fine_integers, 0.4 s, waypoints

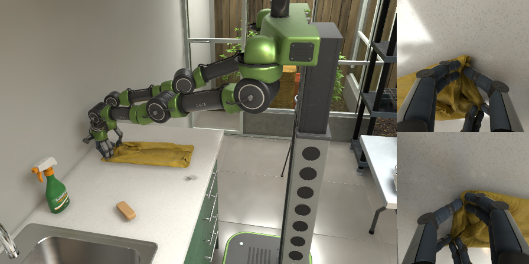R 787 -57 160, -15 -7 -99, -89 -42 17, 4, tips 0 -10 143, 12 11 145, -12 11 145. L 779 51 160, -18 9 -98, 88 -43 -20, 6, tips 0 11 143, 12 -13 146, -12 -12 145. Base. Camera 31 1168 994, 22 -84 -50, -97 -23 -5
78693,-5748,15975,25304,-16085,-1351,396,0,-973,14328,1152,1137,14513,-1151,1129,14537,77926,5113,15951,-25172,-15737,1558,609,0,1063,14321,1151,-1273,14558,-1151,-1240,14524,0,0,0

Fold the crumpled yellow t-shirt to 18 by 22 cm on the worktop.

78504,-5886,15784,25294,-16079,-1365,0,0,686,13474,1151,-322,13963,-1151,-316,13897,77895,5130,15777,-25168,-15731,1577,0,0,-1070,13183,1152,633,13721,-1151,671,13711,-15,0,0
